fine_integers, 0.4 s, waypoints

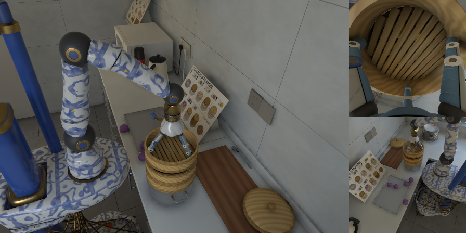R 389 -92 261, 0 0 -100, 100 7 0, 142, tips 0 -94 139, 80 45 143, -78 45 144. Base. Camera 121 -741 968, 31 72 -62, 93 -37 3
38879,-9241,26075,-21458,-22933,-1,14210,0,-9359,13851,8025,4484,14317,-7795,4507,14432,0,0,0

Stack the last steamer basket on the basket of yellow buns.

38940,-9260,25808,-21462,-22922,0,14210,0,-11202,12545,9470,5374,12195,-9700,5594,12042,12,-6,3
